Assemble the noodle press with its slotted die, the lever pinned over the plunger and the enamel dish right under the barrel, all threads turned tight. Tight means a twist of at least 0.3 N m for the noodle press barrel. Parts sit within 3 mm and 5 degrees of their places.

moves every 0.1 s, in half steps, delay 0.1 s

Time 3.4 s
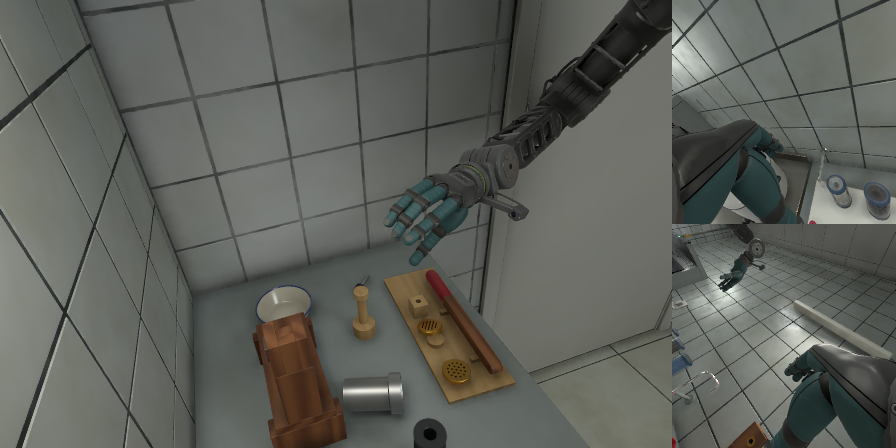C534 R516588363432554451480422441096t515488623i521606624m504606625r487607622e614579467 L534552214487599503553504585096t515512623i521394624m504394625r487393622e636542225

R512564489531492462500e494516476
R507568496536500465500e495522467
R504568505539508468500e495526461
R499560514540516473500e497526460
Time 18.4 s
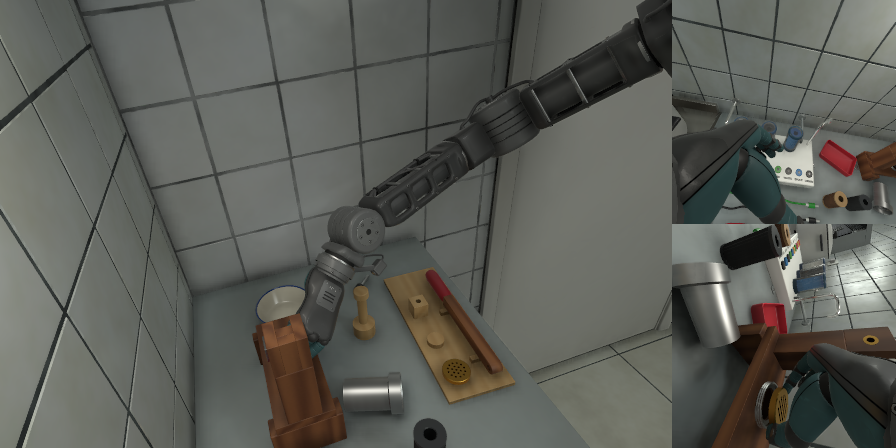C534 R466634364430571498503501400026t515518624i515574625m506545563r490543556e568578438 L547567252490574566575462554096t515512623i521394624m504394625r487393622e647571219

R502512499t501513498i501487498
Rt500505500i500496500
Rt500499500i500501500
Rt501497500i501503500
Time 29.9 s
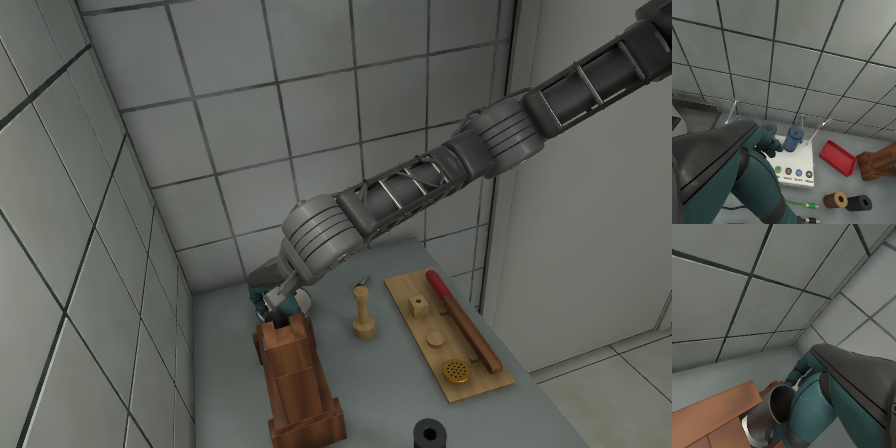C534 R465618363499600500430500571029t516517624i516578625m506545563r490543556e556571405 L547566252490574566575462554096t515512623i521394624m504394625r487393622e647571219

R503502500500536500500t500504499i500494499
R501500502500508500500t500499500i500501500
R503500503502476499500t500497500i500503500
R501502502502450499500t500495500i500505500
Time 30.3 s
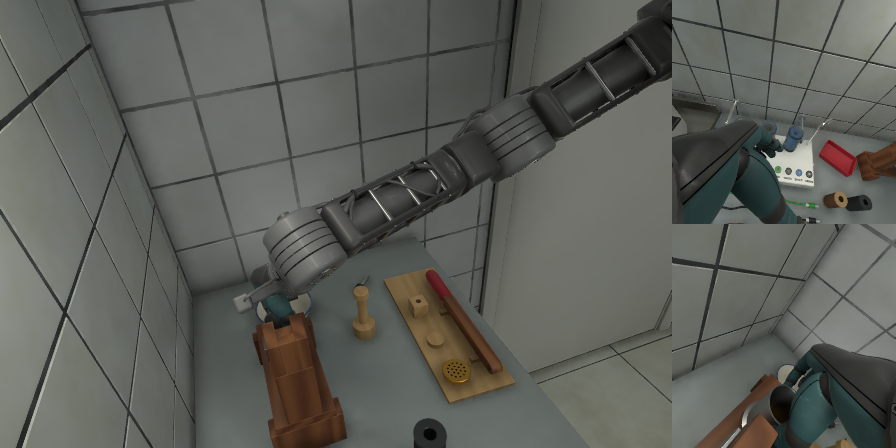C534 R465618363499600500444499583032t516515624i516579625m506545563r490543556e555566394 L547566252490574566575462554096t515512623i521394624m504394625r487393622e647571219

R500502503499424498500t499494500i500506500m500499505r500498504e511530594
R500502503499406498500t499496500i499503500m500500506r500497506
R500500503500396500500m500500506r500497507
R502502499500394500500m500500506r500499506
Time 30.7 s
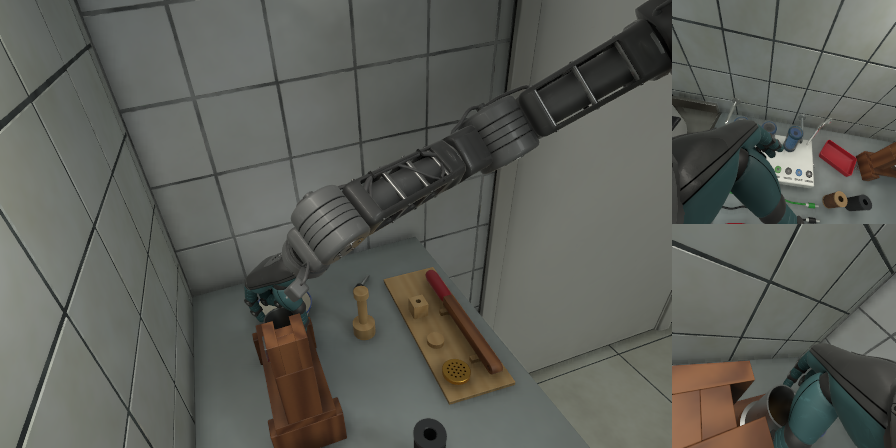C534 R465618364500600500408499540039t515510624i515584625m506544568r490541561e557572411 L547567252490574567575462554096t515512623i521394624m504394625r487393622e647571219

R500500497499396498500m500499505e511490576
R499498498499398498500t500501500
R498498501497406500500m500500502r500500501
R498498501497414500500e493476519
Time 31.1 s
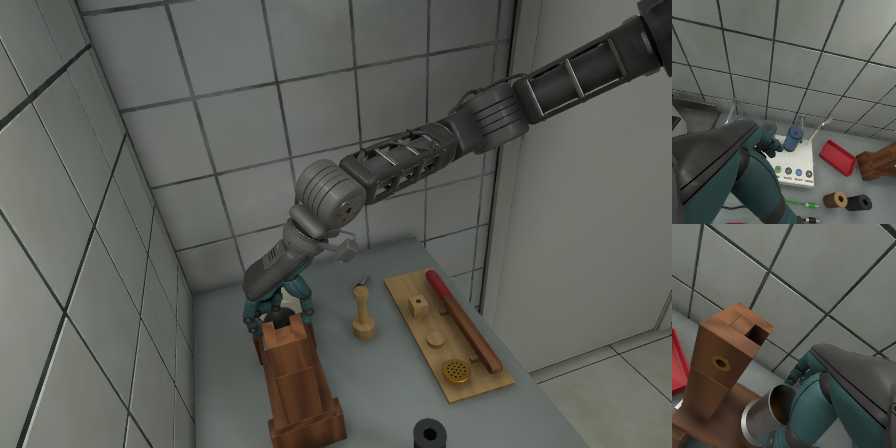C534 R466618363500600501406500467039t515510624i515584625m506543573r490540565e559571427 L547567252490574567575462554096t515512623i521394624m504394625r487393622e647571219

R497498500497418500500
R496496501497420500500
R500500500500418500500i500499500
R502500499500422500500t500504500i500495500
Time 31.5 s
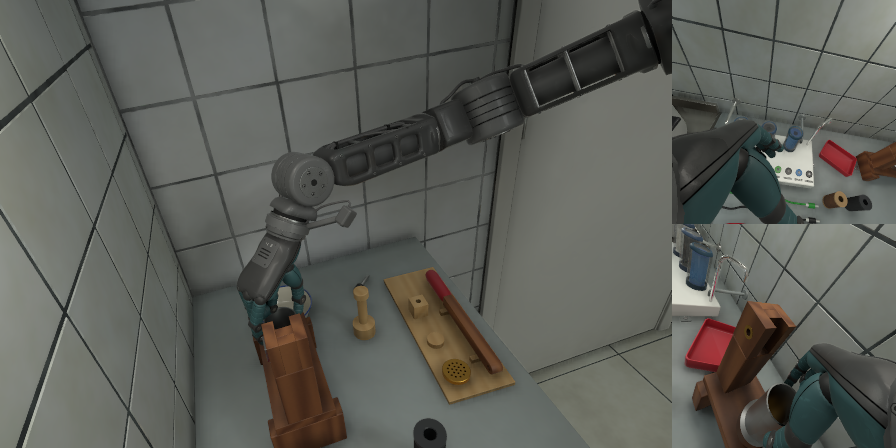C534 R465618364500600500440500420038t515510624i515584625m506544574r490540566e557567428 L547567252490574566575462554096t515512623i521394624m504394625r487393622e647570219

R499498498500430500500
R499498498500452500500t500504500i500495500
Rt500504500i500495500
R501502502500514500500t500499500i500495500
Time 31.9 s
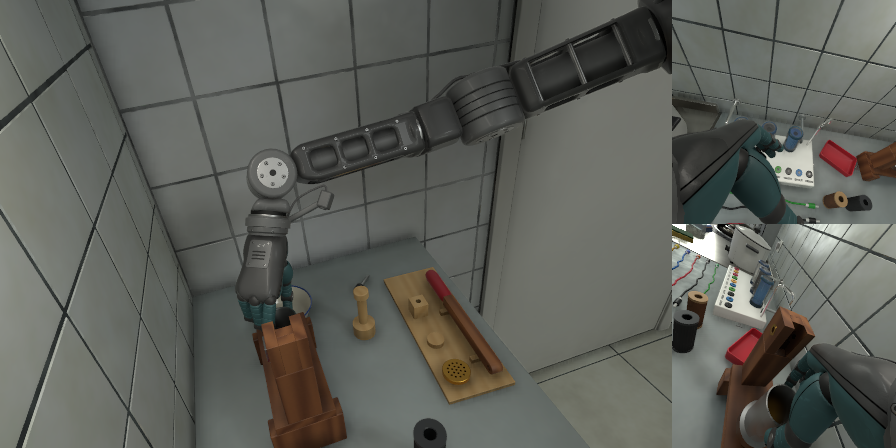C534 R465618363500600500478500402032t515514624i515579625m506544574r490540566e552561415 L547566252490574566575462554096t515512623i521394624m504394625r487393622e647570219

R500502503500542500500t500505499i501495499
R501502502500562500500t501511499i501489499m500500497r500500497
R501502502500574500500t502516498i502485497
R501502502500580500500m500500497r500500497
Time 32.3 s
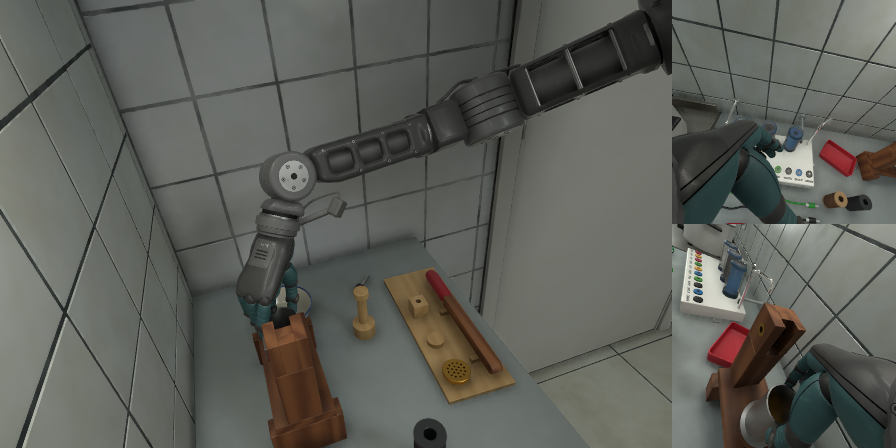C534 R465618363500600500448500414030t515515624i515577625m506544573r490540564e555565422 L547566252490574566575462554096t515512623i521394624m504394625r487393622e647570219

R500502500500582500500t502516498i502482497m500500497r500500497
R500502500500582500500m500500497
R500502500500584500500i501483497m500500497r500500497
R502502499500592500500m500500497r500501497
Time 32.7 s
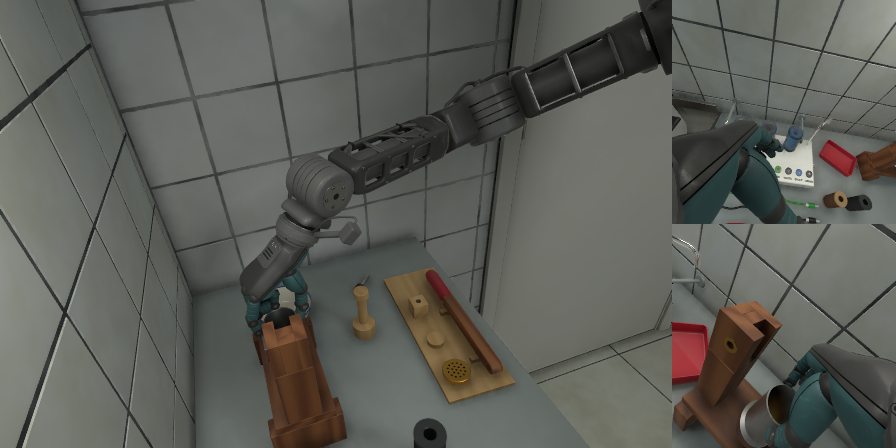C534 R465618364500600500410500457029t515516624i516576625m506544569r490540561e558568430 L547567252490574566575462554096t515512623i521394624m504394625r487393622e647570219

R502502499500600500500
R500502500500604500500m500500497r500501498
R500502500501606502500
R502502499501606502500t502517497m500500497r500501498
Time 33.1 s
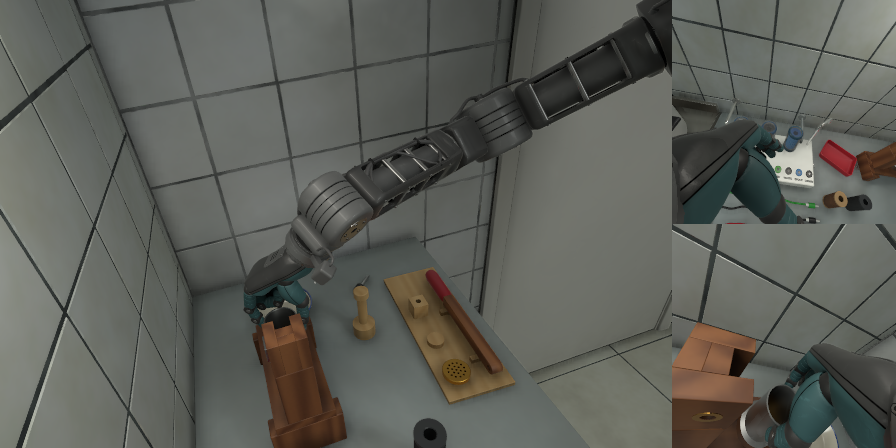C534 R465618364500600499404500527030t515515624i515576625m506544565r490541558e558571421 L547567252490574566575462554096t515512623i521394624m504394625r487393622e647570219

R502500499500600500500
R502500499502584499500
R500500497502560499500t501510499i501490499m500501500
R500500497502530499500t500502500i500498500m500500501r500500501
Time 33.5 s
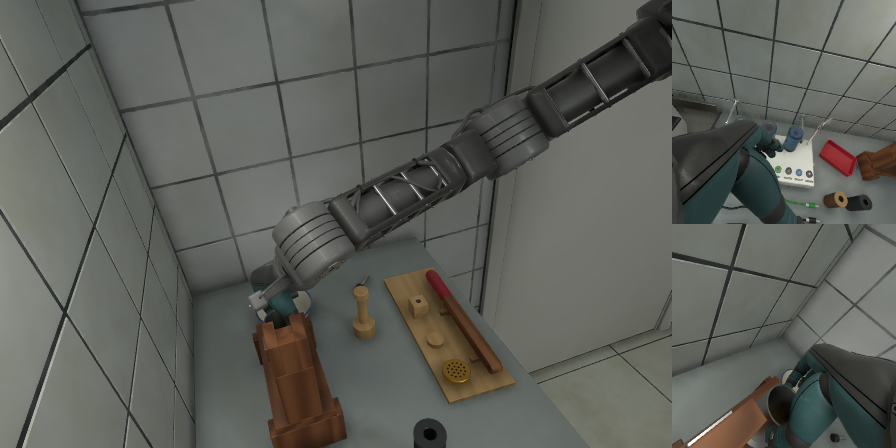C534 R465618364499600500440500580029t515516624i515576625m506544563r490542556e555568400 L547567252490574566575462554096t515512623i521394624m504394625r487393622e647570219

R500500500500498500500t500498500i500502500
R500502500500466500500t501496500i500503500
R500502500500440500500t501494500i501505500m500500502r500499502e506528580
R500502500500416500500i500505500m500499505r500499505
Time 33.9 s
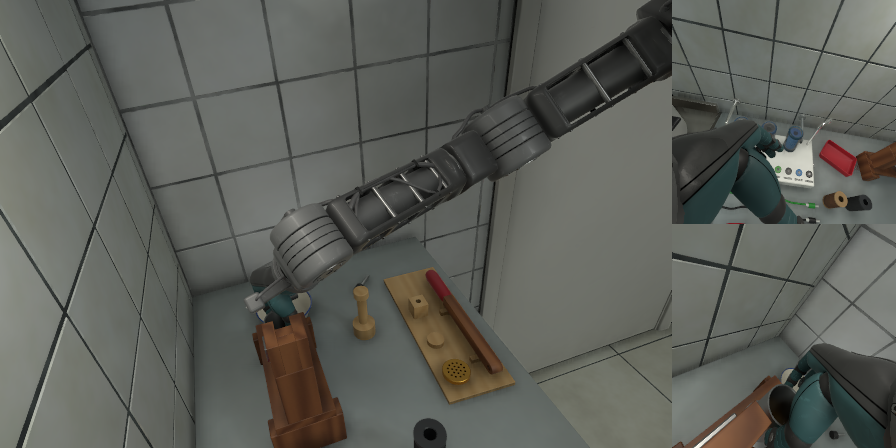C534 R465619363499600500434499575034t515513624i514579625m506544564r490542557e555568398 L547566252490574566575462554096t515512623i521394624m504394625r487393622e647570219

R498500501499400498500t500498500i500503500m500500506r500499505
R501500502499394498500i500501500m500500506r500499506
R500500500500394500500m500500505r500499504
R500500500500398500500m500500504r500500503e508486570
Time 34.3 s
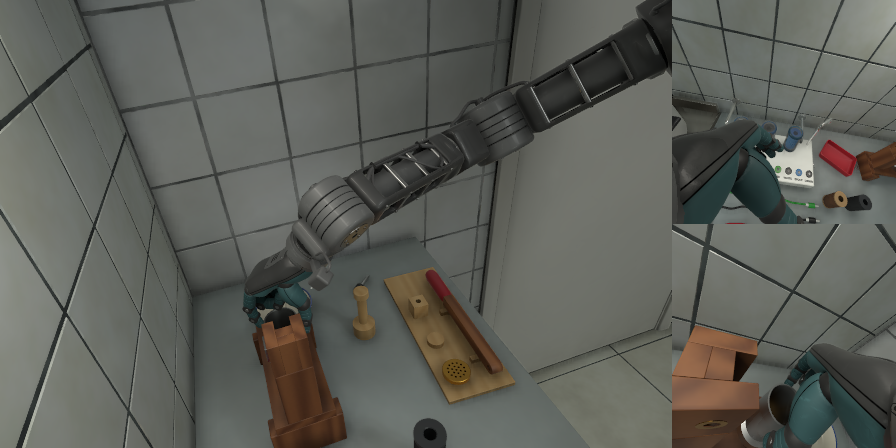C534 R465619363500600501401500514039t515510624i515583625m506543571r490540563e558572419 L547566252490574566575462554096t515512623i521394624m504394625r487393622e647571219

R498498501497402500500
R497496503497408500500r500500501e495472534
R496498501497414500500
R497498500497418500500
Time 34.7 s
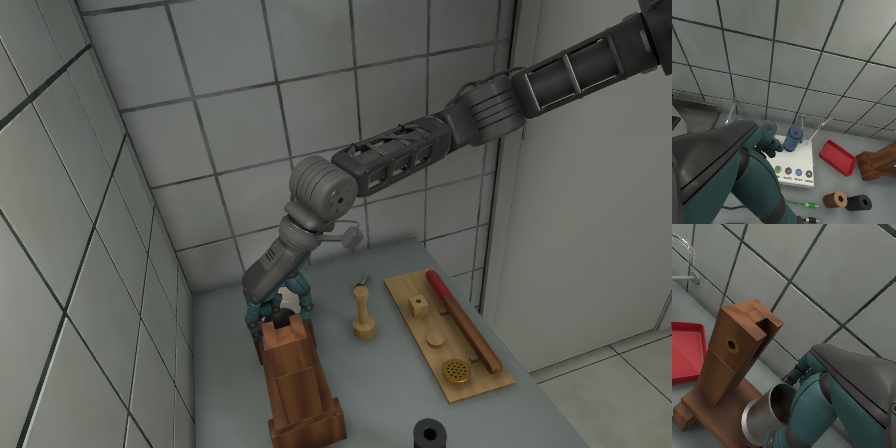C534 R466619364500600501415500447039t515510624i515583626m506543574r490540566e558569430 L547566252490574566575462554096t515512623i521394624m504394625r487393622e647571219

R499498498497420500500
R498498501500420500500t500505500i500495500
R499498498500426500500
R499498498500436500500i500495500
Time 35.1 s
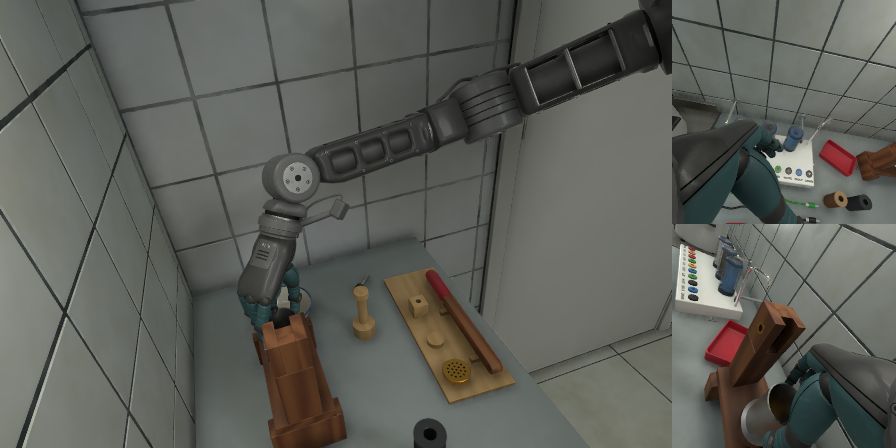C534 R465619364500600500457500410035t515512624i515581626m506543574r490540566e555565424 L547567252490574566575462554096t515512623i521394624m504394625r487393622e647571219

R502500499500462500500t500504500i500495500
R500500500500492500500i500499500
R500502503501526502500t500502500i500497500
R500502503501552502500t500508499i501491499m500500498r500500498
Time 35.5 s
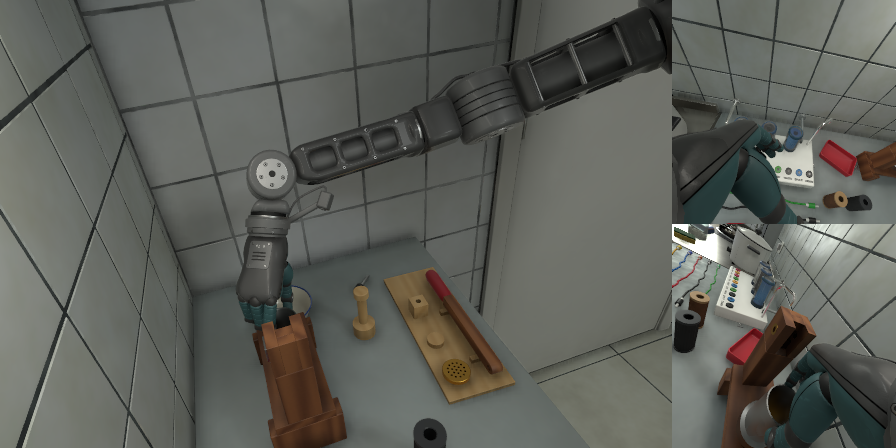C534 R465618363500600500475500403032t515514625i515578626m506543574r490540566e551560414 L547567252490574566575462554096t515512623i521394624m504394625r487393622e647571219

R501502502500568500500t501514498i501485497m500500497r500500497
R501502502500578500500t502515498i502483497m500500497
R500502500500580500500t502516498i502482497m500500497r500500497
R500500500500582500500m500500497r500500497
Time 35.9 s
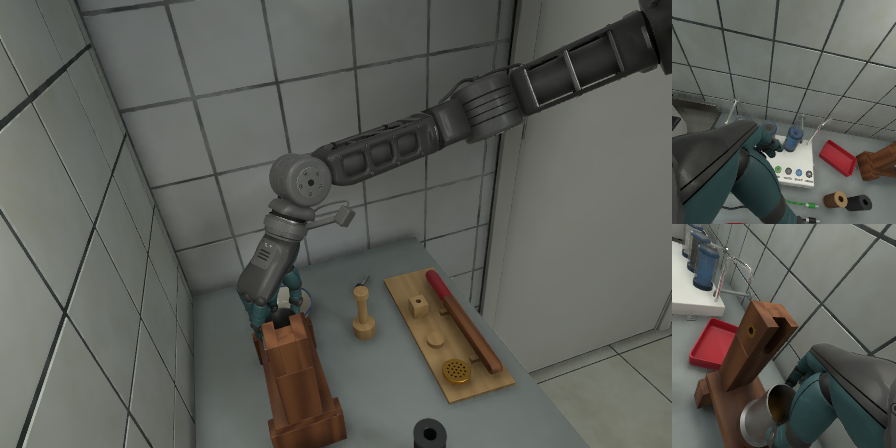C534 R465619364500600501432500427029t514516624i515577625m506543571r490540563e556566427 L547566252490574566575462554096t515512623i521394624m504394625r487393622e647571219

R502500499500582500500m500500497
R502502499498588501500m500500497r500500497
R502502499500596500500
R502502499500602500500t503516497m500500497r500501497
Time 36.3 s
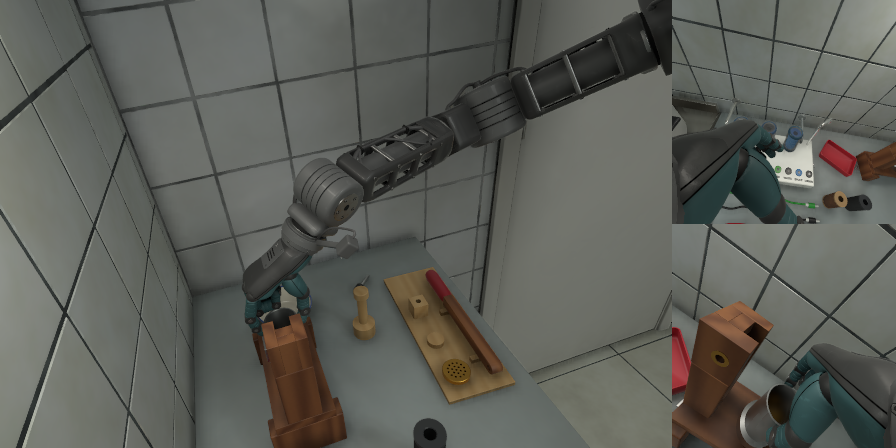C534 R465619364500600500402500479029t514516624i515577625m506544567r490540559e558569429 L547567252490574566575462554096t515512623i521394624m504394625r487393622e647571219

R500502497500604500500
R500500497501606502500m500500497r500501498
R500500497503606500500
R500500497502594499500
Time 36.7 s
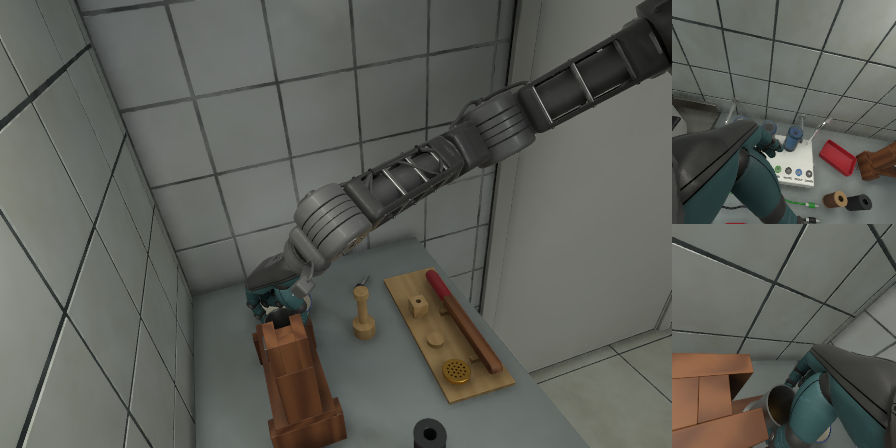C534 R465619364499600499414500552030t514515624i515576625m506544564r490541557e556571414 L547567252490574566575462554096t515512623i521394624m504394625r487393622e647571219

R500500497502578499500t504518498i502484497m500501499r500502499
R502500499502550499500
hold
hold
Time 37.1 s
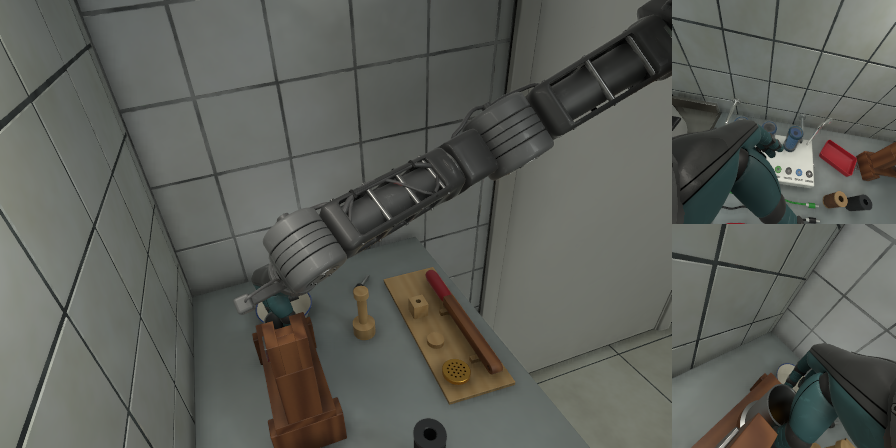C534 R465619364500600500447500585030t514515624i515576625m506544563r490543556e554566395 L547567252490574566575462554096t515512623i521394624m504394625r487393622e647571219

R500500497500498500500t504516498i501486498
R500500497500492500500t501507499i500494499
R500500497500472500500t500499500i500501500
R499500498502448499500t500497500i501502500e504522565
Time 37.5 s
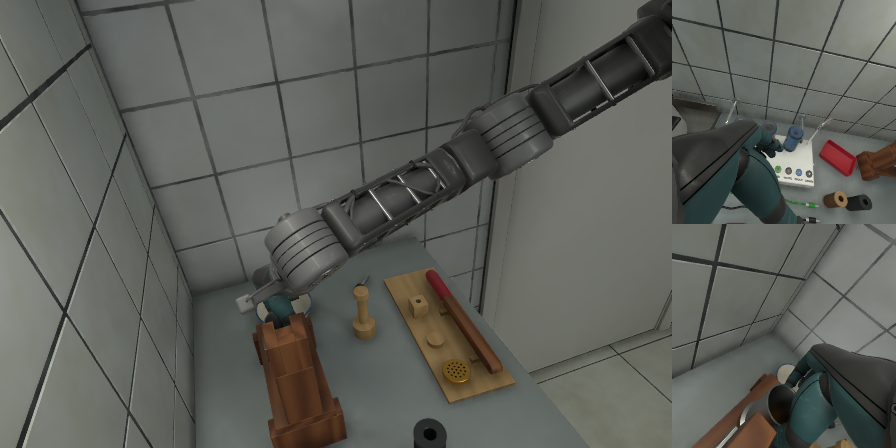C534 R465619364499600500444499583031t515515624i514577625m506545563r490543556e554566396 L547567252490574566575462554096t515512623i521394624m504394625r487393622e647571219

R499502498500422497500t499495500i501503500
R500502500499404498500t500494500i501506500m500499504r500498503
R501502502499396498500t500497500i500505500m500500506r500499505
R500500503500394500500i500503500m500500506r500499505e515498593
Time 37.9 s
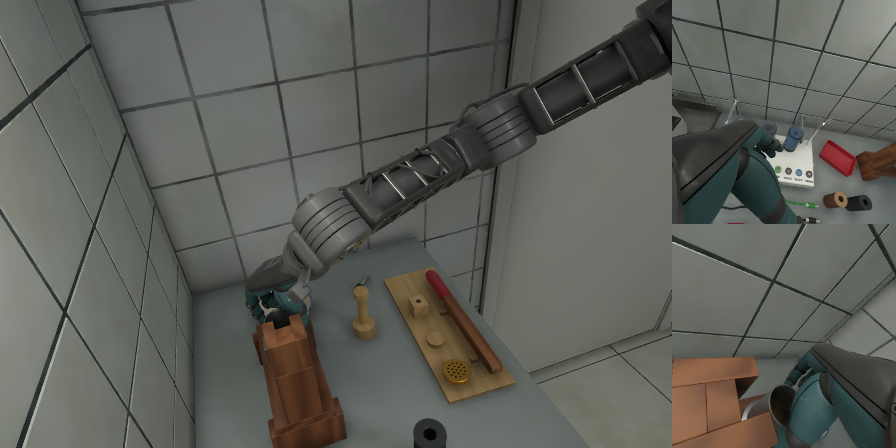C534 R465619363500600500407500538038t514510624i515582626m506544565r490542557e556571413 L547566252490574566575462554096t515512623i521394624m504394625r487393622e647571219

R497498500500396500500m500500506r500499506
R498498501497400500500t501501500m500499505r500499505
R500500500497406500500m500500504r500499504e499476538
R498500501497414500500
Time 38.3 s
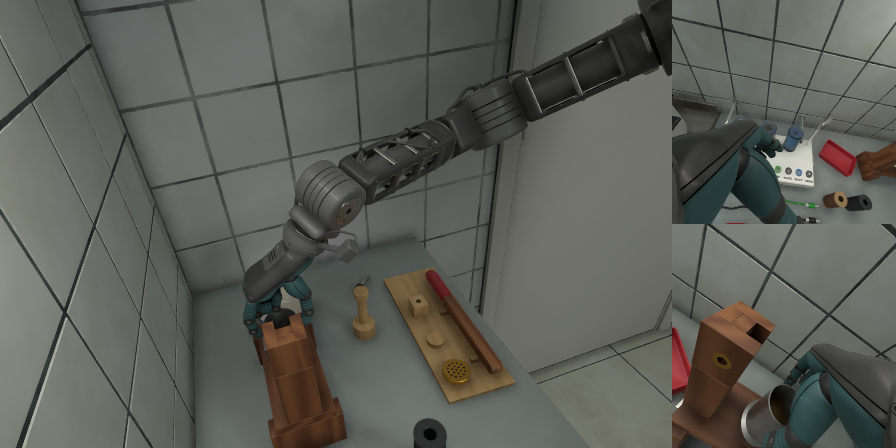C534 R466619363500600501406500466039t515510624i515584626m506543572r490541564e559570428 L547567252490574566575462554096t515512623i521394624m504394625r487393622e647571219

R497498503499418498500r500499501
R498498501499420498500m500500501
R499498498500420500500t500502500i500498500r500500501
R499500498500424500500t500504500i500495500
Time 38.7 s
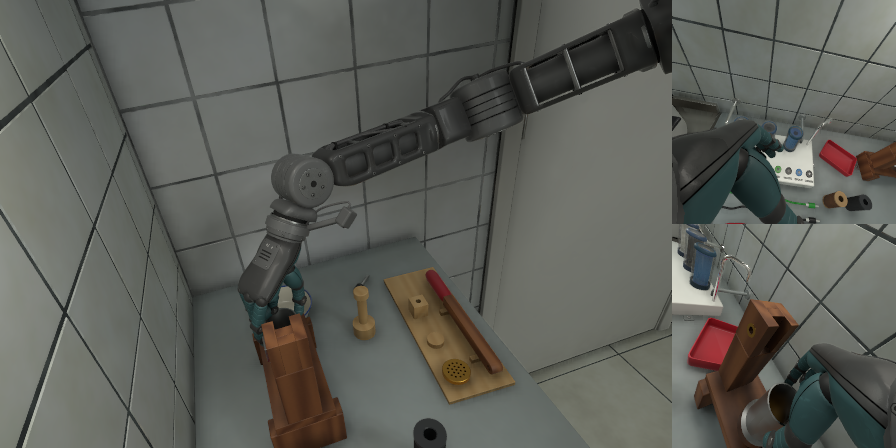C534 R465619364500600500441500419039t515510624i515584626m506544574r490540566e556566428 L547567252490574566575462554096t515512623i521394624m504394625r487393622e647570219

R499498498500430500500t500504500
R500498500500454500500t500504500i500495500
Rt500504500i500495500
R501502502500516500500t500501500i500498500
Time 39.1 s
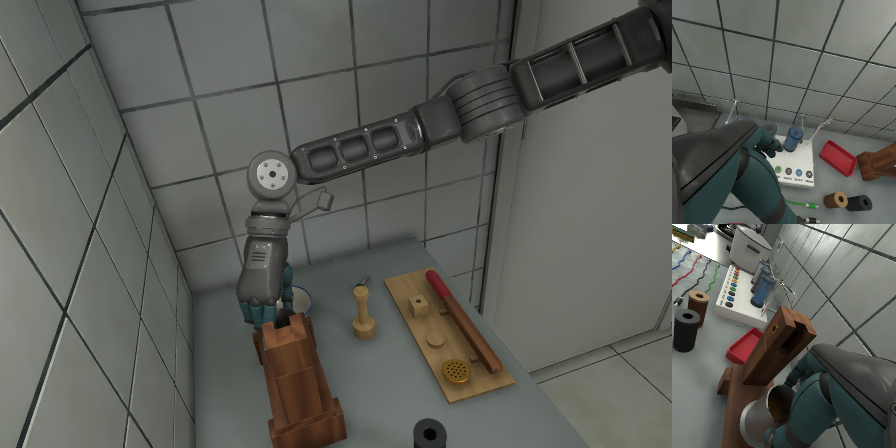C534 R465619363500600500478500402033t516514624i515579626m506544574r490540566e551560415 L547566252490574566575462554096t515512623i521394624m504394625r487393622e647570219

R501502502500544500500t500507499i501492499m500500498r500500498
R500502503500566500500t501513498i501487498m500500497r500500497
R501502502500576500500t501515498i501485497m500500497
R500502500500580500500t501516498i501483497m500500497r500500497
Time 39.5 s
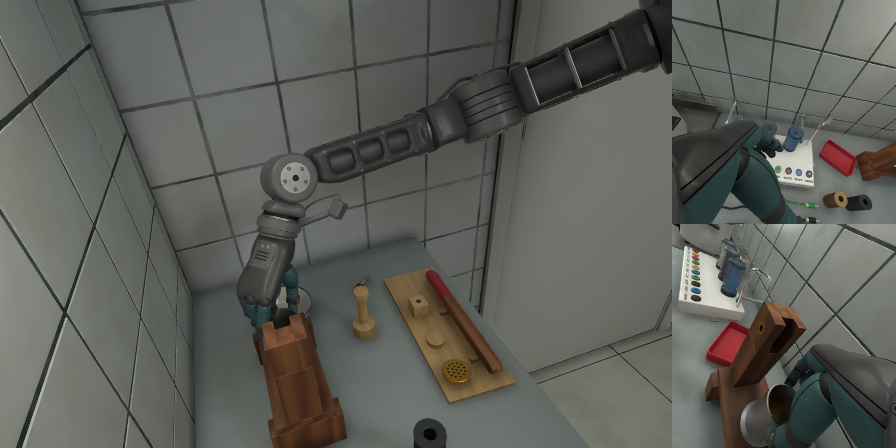C534 R465619364500600500447500415030t515516624i516577625m506544572r490540564e554564423 L547566252490574566575462554096t515512623i521394624m504394625r487393622e647570219

R500502500500580500500i501483497m500500497r500500497
R500502500500582500500t502516498m500500497
R500502500500586500500m500500497r500500497
R500502500500594500500
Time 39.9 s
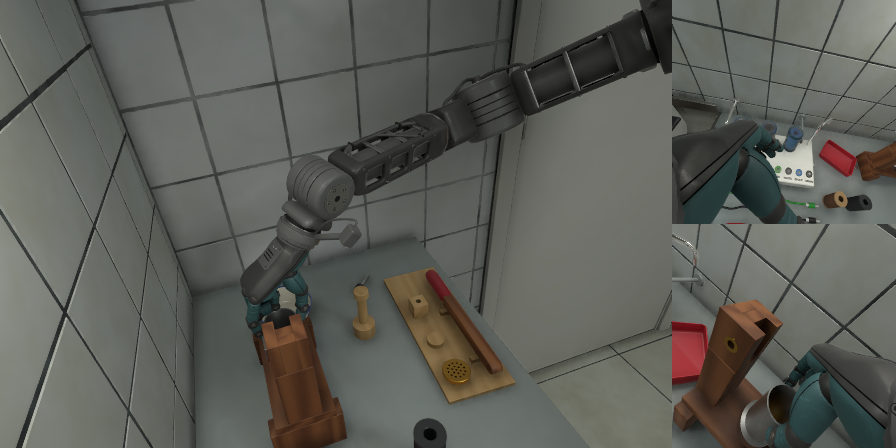C534 R465619364500600500409500459030t515516624i515577625m506544569r490540561e558567430 L547567252490574566575462554096t515512623i521394624m504394625r487393622e647570219

R500502500500600500500m500500497r500501497
R500502500501604502500
R500502500501606502500m500500497r500501498
R500502500501606502500
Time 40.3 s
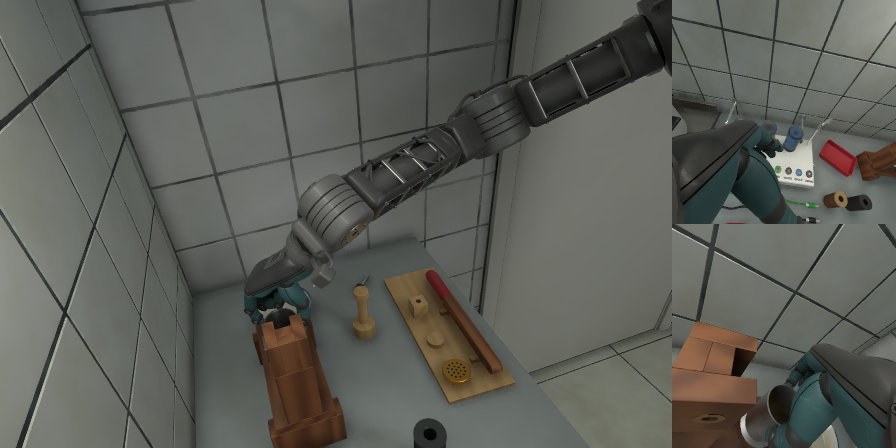C534 R465619364500600500404500529030t515515624i515576625m506544565r490541558e557570421 L547567252490574566575462554096t515512623i521394624m504394625r487393622e647570219

R500500500500598500500m500501498r500501498
R502500499502584499500
R502500499502558499500t502509499i501491499r500501500
Rt500501500i500499500m500499501r500499501
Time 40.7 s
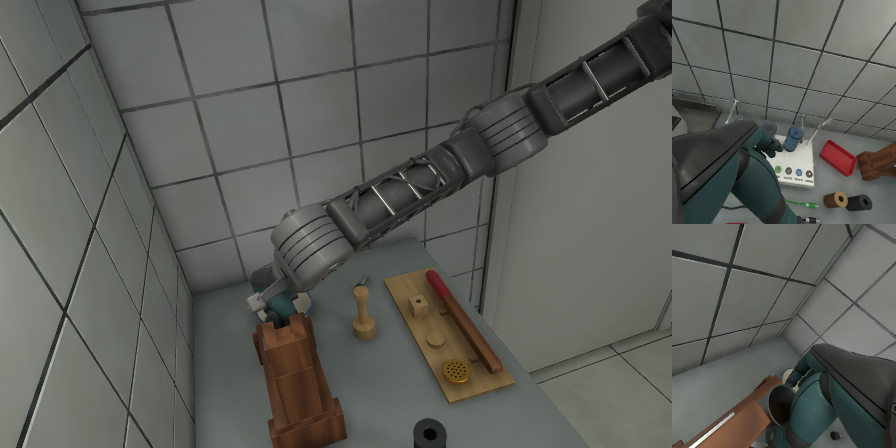C534 R465619364500600500441500581030t514515624i515576625m506545563r490542556e554567400 L547567252490574566575462554096t515512623i521394624m504394625r487393622e647570219

R500500500500494500500t500498500i500502500
R500502500500464500500t500496500i500503500
R500502500500436500500t500494500i500505500m500500502r500499502e506526585
R500502500500414500500t500495500i500505500m500500506r500499505
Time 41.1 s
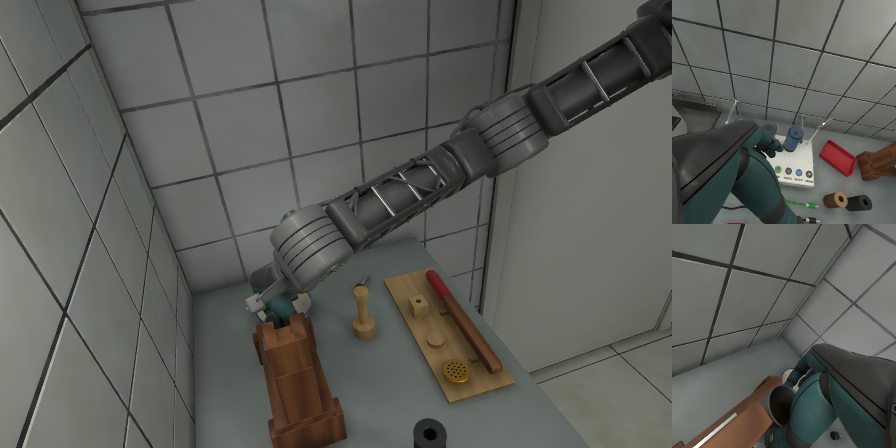C534 R465619363500600500433500574034t514512624i515580625m506544564r490541557e554567399 L547566252490574566575462554096t515512623i521394624m504394625r487393622e647570219

R498500501500400500500t500498500i500503500m500500506r500499506
R500500500499394498500t501501500m500500506r500499506
R500500500499394498500m500500505r500500504e514494586
R498500501497394500500r500500503
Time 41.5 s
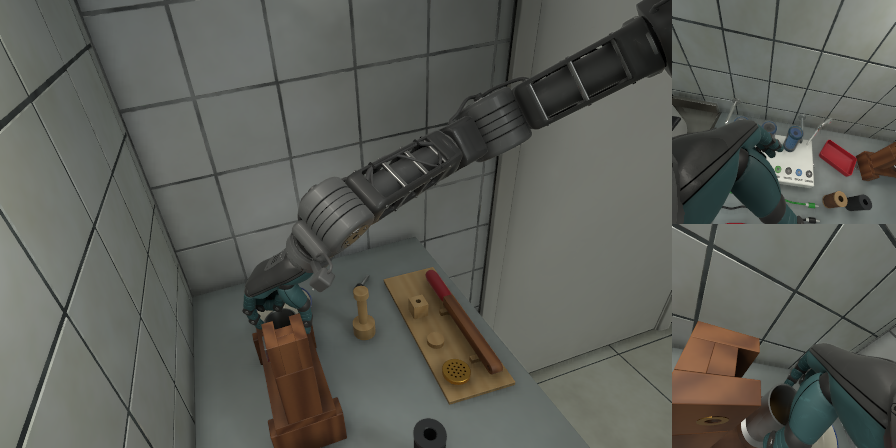C534 R465619363500600501401500512039t515510624i515583625m506544571r490540564e557571420 L547567252490574566575462554096t515512623i521394624m504394625r487393622e647571219

R498498501498400501500e501474552
R498496501498410501500
R497496500497418500500
R497498500497422500500
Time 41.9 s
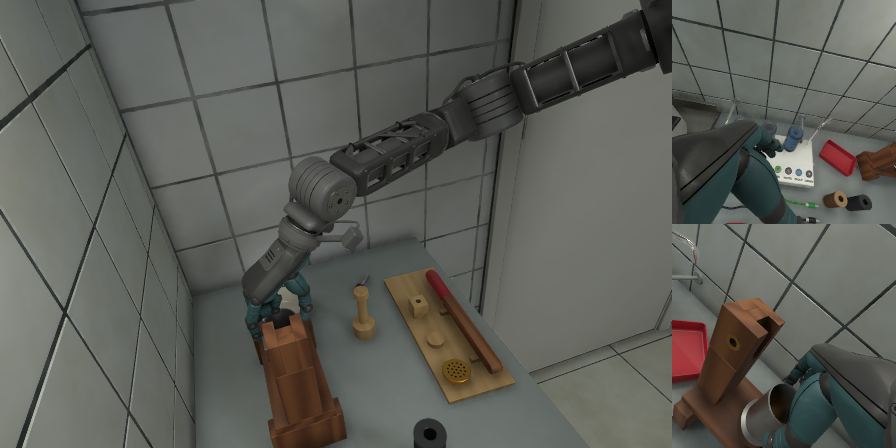C534 R466619364500600501416500446038t515510624i515583625m506544574r490540566e558566431 L547567252490574566575462554096t515512623i521394624m504394625r487393622e647571219

R499498498497422500500
R500498500500422500500t500504500i501495500
R500498500500428500500
R500500500500438500500t500504500i500495500
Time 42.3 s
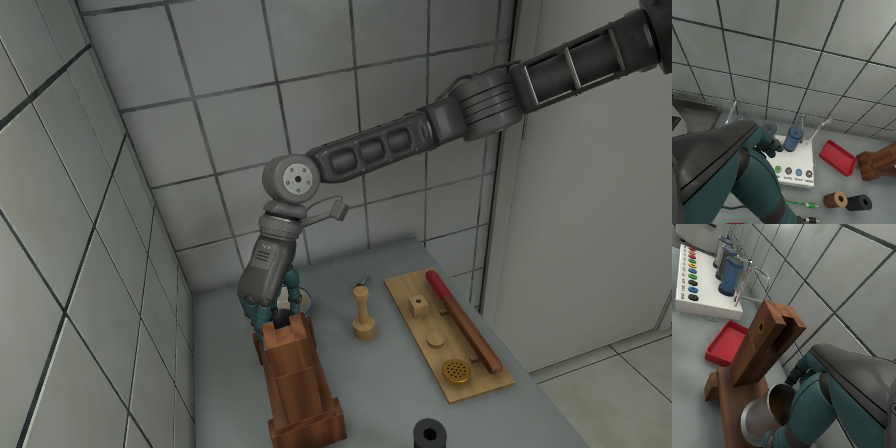C534 R465619364500600500457500410035t515512624i515581625m506544574r490540566e555564425 L547567252490574566575462554096t515512623i521394624m504394625r487393622e647571219

R500500500500462500500t500504500i500495500
R500500500501492502500i499500500
R500502503501526502500t500502500i501498500
R500502503500550500500t500508499i501492499m500500498r500500498
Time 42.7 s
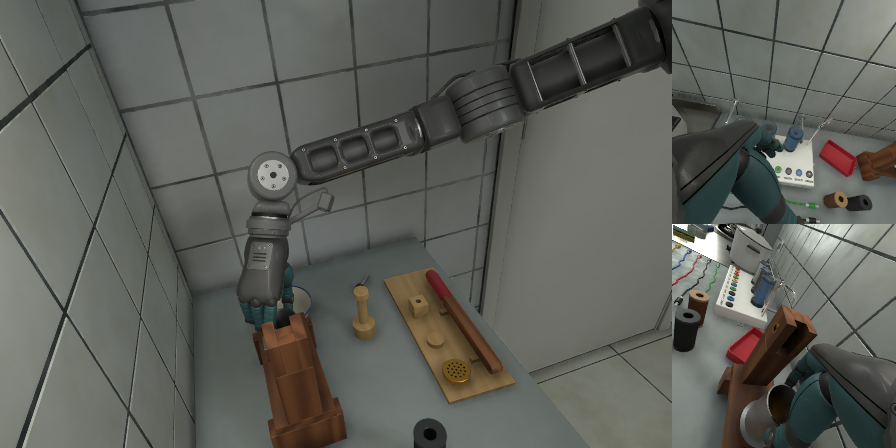C534 R465619363500600500475500403032t515514625i515579626m506544574r490540566e551560415 L547566252490574566575462554096t515512623i521394624m504394625r487393622e647571219

R500502500500566500500t501513498i502485498m500500497r500500497
R500502500500574500500t501514498i501483497m500500497
R500500500500578500500t501516498i501482497m500500497r500500497
R500500500500580500500i501483497m500500497r500500497
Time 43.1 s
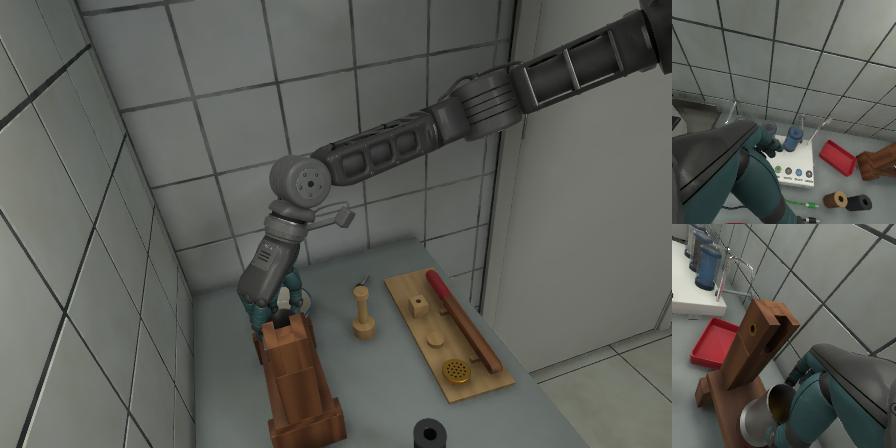C534 R465619364500600501433500426029t515516624i515577625m506544571r490540563e556565427 L547566252490574566575462554096t515512623i521394624m504394625r487393622e647571219

R500500500500582500500t502516497m500500497
R500502500498588501500m500500497r500500497
R500502500498596501500
R502500499500602500500m500500497r500501497
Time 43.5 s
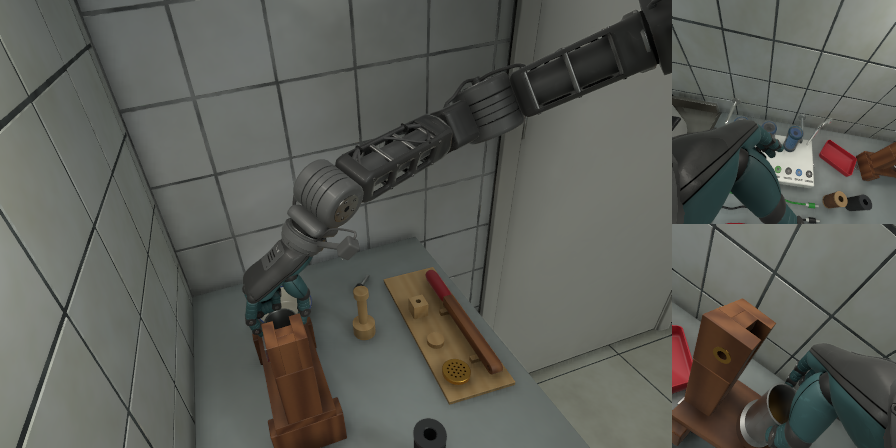C534 R465619364500600500403500477029t515516624i515576625m507544567r490540560e558567430 L547567252490574566575462554096t515512623i521394624m504394625r487393622e647571219

R499500498500604500500
R499500498500606500500m500500497r500501498
R499500498500606500500
R500500497500596500500
